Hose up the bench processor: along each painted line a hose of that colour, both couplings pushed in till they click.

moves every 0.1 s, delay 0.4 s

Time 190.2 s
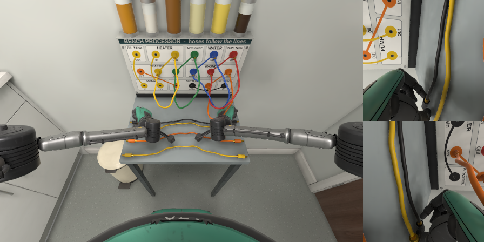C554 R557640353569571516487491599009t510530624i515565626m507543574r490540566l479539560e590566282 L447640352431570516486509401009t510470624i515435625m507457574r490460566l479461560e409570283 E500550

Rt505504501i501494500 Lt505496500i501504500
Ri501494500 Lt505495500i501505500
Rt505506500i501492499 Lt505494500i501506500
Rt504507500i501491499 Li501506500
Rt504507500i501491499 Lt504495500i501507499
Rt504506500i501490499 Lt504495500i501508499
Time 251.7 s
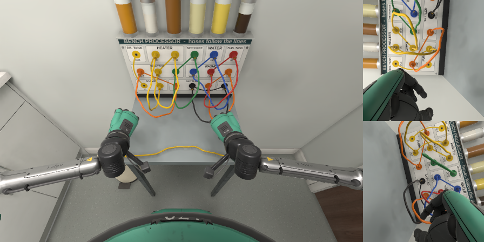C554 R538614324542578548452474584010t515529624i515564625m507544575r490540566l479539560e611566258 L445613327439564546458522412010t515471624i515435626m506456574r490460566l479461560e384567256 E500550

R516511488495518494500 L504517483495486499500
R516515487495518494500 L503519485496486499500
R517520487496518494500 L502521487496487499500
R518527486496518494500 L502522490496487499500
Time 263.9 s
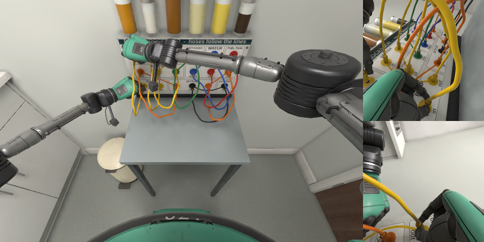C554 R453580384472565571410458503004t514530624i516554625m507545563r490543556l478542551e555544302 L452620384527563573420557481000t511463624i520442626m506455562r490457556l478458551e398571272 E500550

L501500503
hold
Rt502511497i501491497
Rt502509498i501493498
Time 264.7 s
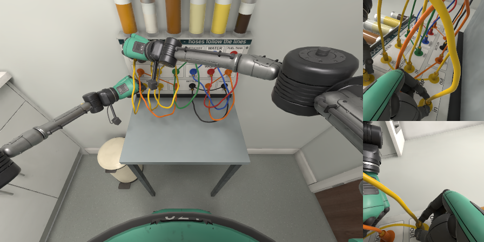C554 R453580386473565571410458504004t514530624i516554625m507545563r490543556l478542551e553542302 L452619386526563573421557480000t511463624i520443626m506455562r490457556l478458551e399571273 E500550

R501500507t502513497i502489496 L501500507t506477491
R502501509t502515495i502488495 L501501509i501523489
R503501511t502518494i502486494 L501501510
R504502512t501520494i502483493m500500499 L500501510
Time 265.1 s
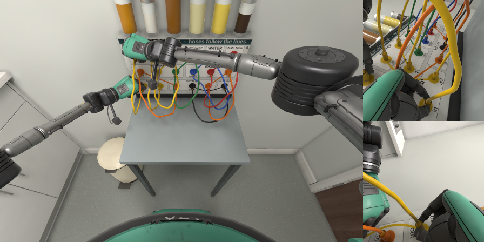C554 R453580387473565571410458504004t515530625i517553625m507545563r490543556l478542551e553541303 L452620387526563573421557480000t511464624i520443626m506455563r490457556l478458551e400571274 E500550

Rt501522493i503481492 L499500510
Rt502524492i504479491 L499501509
R502502504 L499501504
R500501499t501524491i504480490 L498501499
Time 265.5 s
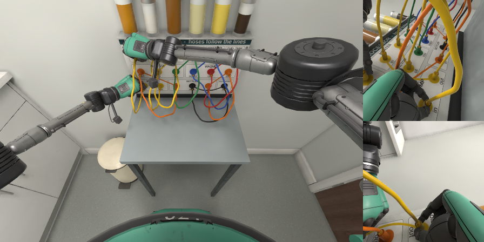C554 R453580389472565571410457504004t516531624i517553625m507545563r490543556l478542551e550538304 L452620389527563573420557480001t511465624i516444625m506455563r490457556l478458551e402572276 E500550

R500501498 L499501499
hold
hold
Rt502519494i503482492
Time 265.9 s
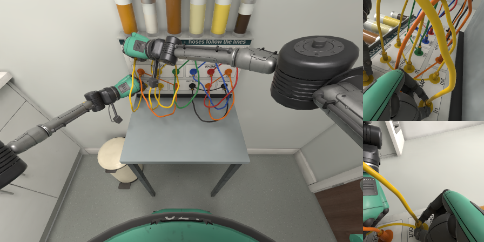C554 R453580388473565571410457504003t515531624i516553625m507545562r490543556l478542551e552540303 L452619388527563573421557480001t511466624i516444625m506455563r490457556l478458551e401572275 E500550

Rt502512497i502488496r500500499
Rt501510497i500490496
Rt501511497i498489495
Rt502509498i501492497
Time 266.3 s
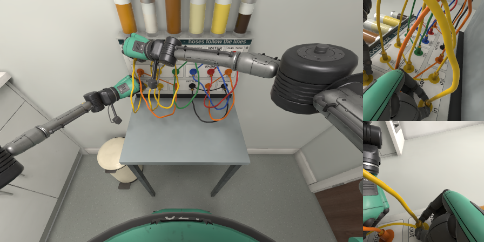C554 R453580387473565571410458504003t514531624i518554625m507545562r490543556l478542551e552541302 L452620387527563573421557480001t510465624i516444625m506455563r490457556l478458551e400572274 E500550

Rt501504499i501497499 Lt506481493i503516493m500500502r500501502l500501501
Rt501500500i501501500 Lt505494498i500503498m500499504r500501504l501502503
Rt501499500i501501500 Lt505504500i499493500m500503508r500502508l501502507
Rt501499500i501502500 Lt505506500i499492500m500501509l500501505
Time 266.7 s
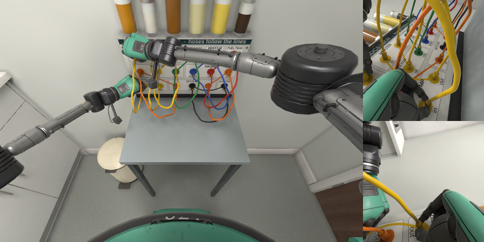C554 R453580387473565571410458504004t513530624i516554625m507545562r490543555l478542551e552541302 L452620387527563573421557480001t510465624i516444625m506455563r490457556l478458551e400571274 E500550

Rt501498500i501502500 Li499492500m500501508
Rt501496500i500506500m500500501r500500501l500500501 Lr500500502l500500502
Rt501496500i498508500m500499505r500497503l500499504 Lt500501500i500499500m500500504r500500502
Rt501499500m500498507r500498506l500499503
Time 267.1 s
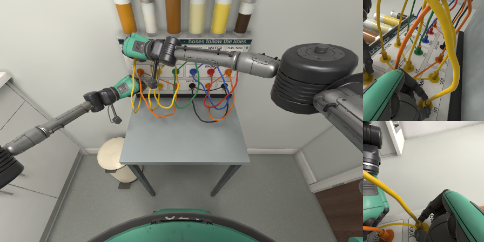C554 R453580387473565571410458504007t514528624i518556625m507545562r490543555l478542551e552541302 L452620387526563573421557480005t514468624i516439625m506457571r490459563l479461557e400571274 E500550

Rt501502500i498504500m500498508r500499504l501498505 Lm499500501l501500501
Rt500504500m500498504r500500503l500500503 Lr500500501
R501500496i499500500m499499503r500501504l500500503 L501500496
R502501492m499500502l500500502 L501500492t500499500
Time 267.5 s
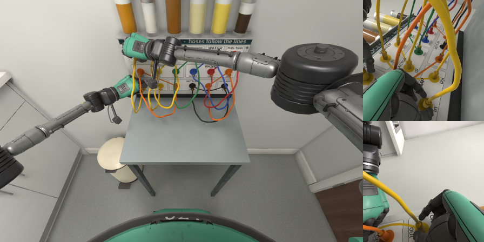C554 R453580387473565571410458504014t515525624i516564625m507543568r490541560l478541554e552541302 L452620387526563573421557479010t515471624i515435625m506457577r490460565l478461559e400571274 E500550

R504501489t500502500r500500502 L501501490m500500499
R504500489t500501500m500501502r500500502l501500501 L501501490
R503500493r500499501l501500501 L500501493m500500498
R501500497r500499501 L500500496
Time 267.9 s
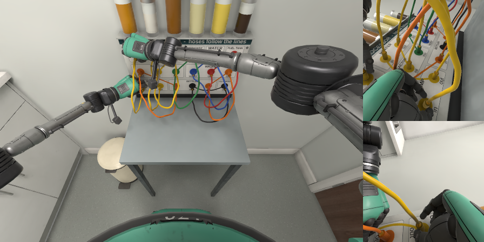C554 R453580386473565571410458504010t515528625i515565625m506542572r490541564l478540557e554542302 L452620386526563573421557479010t515471624i515435625m506457577r490460566l479461559e399571273 E500550

Rm500501501r500499501l500499501
hold
Lm501500499
hold
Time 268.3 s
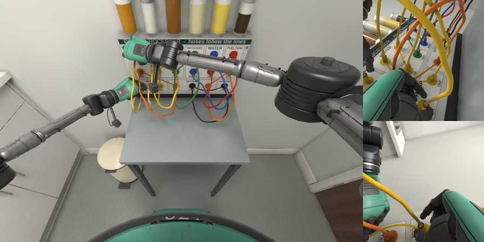C554 R454581383473565571410458504010t515529625i515565625m506543574r490541565l479540559e557546301 L452620383526563573421557479009t515471624i516436625m506456575r490460566l479461559e398572271 E500550

hold
R499499499
L500499500
R500499499 Lm499500500
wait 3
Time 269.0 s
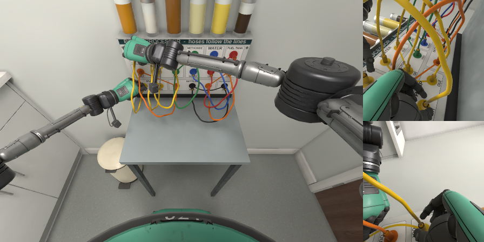C554 R454581383473565571410458504010t515529625i515565625m506544574r490540566l478539559e557546301 L452620383526563573421557479009t515471624i515436625m507456574r490460566l479461559e398572270 E500550

Rt500506500i500495500 Lt500496500i500503500
R502500500 L500500500
Ri500495500 Lt500496500i500503500
Rt500505500i501495500 Lt499496500i500504500
Rt500505500i501495500 L500499500t499496500
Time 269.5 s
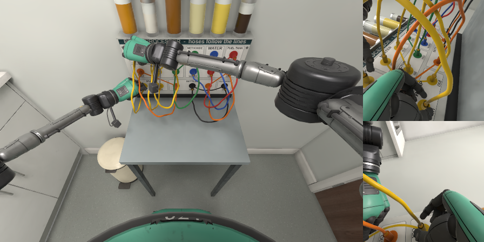C554 R454581383473565571410458504009t515530625i515564626m506544574r490540566l478539559e557546301 L452620383526563573421557479008t515470624i516436625m506456574r490460566l479461559e398572270 E500550

Rt500505500i501494500 Li500504500
Rt500502499i500498499 Lt500496500i500504500
Rt501515495i502485495m500500499r500500499l501500499 Lt500495500i500504500
R499499501t503528488i505473487m500500497r500500497l501500497 L501499501t500497500i501504500
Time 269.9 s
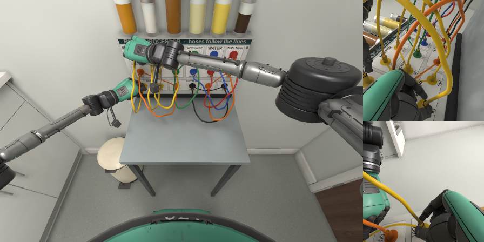C554 R455581383473565571410458504000t515536625i516558626m506544574r490540566l478539559e557546301 L452620383526563573421557479002t515465624i516440625m506456574r490460566l479461559e398572270 E500550

R498498501t504536482i507465481 L501499502t501494498i501505498
Rm500500497r500500497l501500497 L501499505t502481493i503517493m500500498r500500498l500500498
R500500502m500500497r500500497l501501497 L501499508t503469486i505528486m500500497r500500497
R502501505m500500497 L500500513t504465482i507532482l500500497
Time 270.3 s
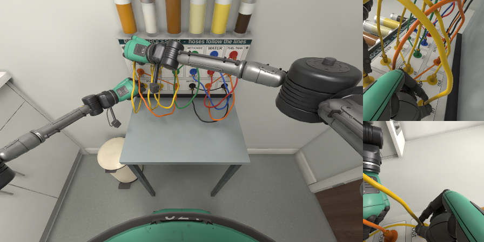C554 R454581383473565571410458504000t515538625i516556626m506544573r490540565l479539558e557546301 L452620383526563573421557479000t515464625i516443626m506456574r490460566l479461559e398572271 E500550

R503501508m500500497r500500497l500500498 L498501517i506531483m500500497r500500497
R504503512m500500497r500500497l500500498 L496501518t503466483m500500497r500500497l501499498
R504504516500500500500 L497502516m500500497r500500497l501499498
R505505520m500500497r500501498l500501498 Lm501500497r500500497l501499498
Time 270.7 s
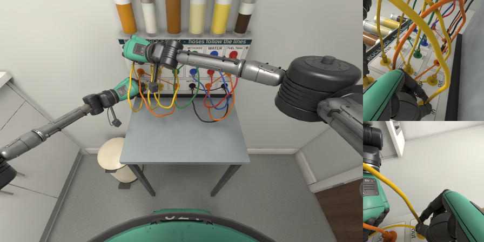C554 R454580384473565571410457504000t516539624i516556626m506544569r490540561l479540555e556545302 L453620385527563573421557480000t516462624i517446625m506456571r490460564l479461557e399572273 E500550

R506504522 L497502515
R507504521m500500497r500501499 Lm500500497r500499497l500500498
R507504518
Rm500501498r499501499l500501499 Lm500500497l500500498
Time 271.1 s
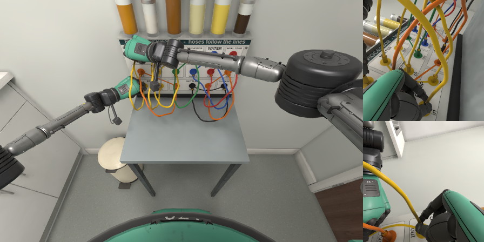C553 R454580386472565571410457503000t516539624i517556626m506544566r490540558l479540552e554541305 L453620387528563573420557481000t516462624i517446625m506456568r490460560l479460554e401572276 E500550

Lr499499498l500499498
hold
Rr500502499 Lm500499499r499499499
hold
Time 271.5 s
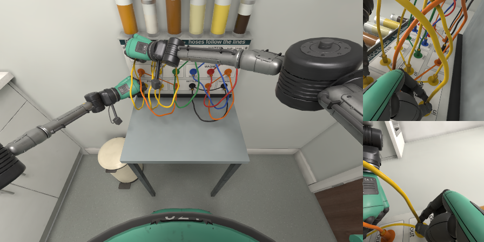C553 R455580387471565570410457503000t516539624i517556626m506544563r490541557l479541551e553539305 L453620388528563573420557481000t516462624i517446625m506456565r491459558l479460552e401572277 E500550

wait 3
R502504509t503531485i505468483m500500501l500500501 L498502508t503468485i505528485r500499500
R499502502t501517492i502482491m500499504r500500503 L498501502t501482492i502515493m500500502r500500503l501501502
R499501501t499498498i499500498m500499509r500497505l501498504 L499501501t499501498i499497499m500501508r500502508l501502506
Rt499490500i499508500m500499506r500497509l501498507 L499501501t499508500i498490500m500501509r500502506l500502505
Rt500489501i499509500 Lt499508500i498488501m500501508l500501503
